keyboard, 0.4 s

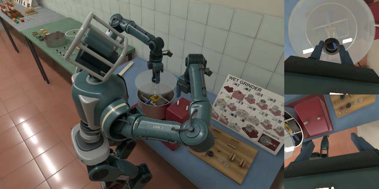R 190 598 646, 0 100 0, 63 1 -78, 110. L 55 633 881, 0 100 0, 24 0 -97, 47. Base. Camera 952, -2 65 76, 100 4 0

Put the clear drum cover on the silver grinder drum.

R> s1 L> f7 w1 x10
